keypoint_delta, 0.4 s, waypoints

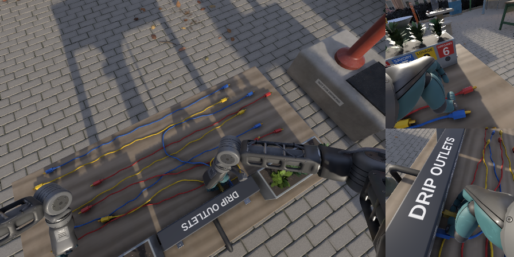R 110 765 82, 43 89 -17, -86 34 -37, 1, tips 14 36 104, 18 59 108, 6 46 63, -10 44 56. L -441 743 -105, -36 92 -17, -41 1 91, 14, tips 17 -26 106, 17 -68 107, 6 -43 74, -10 -40 66. Base. Camera 793, 0 92 40, 100 0 0

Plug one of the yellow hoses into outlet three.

R511505487495501496503498499t507523485i506475482m500500500r500500500 L500500501501500496497500504t500500500i500500500m500500500r500499500 B500500500
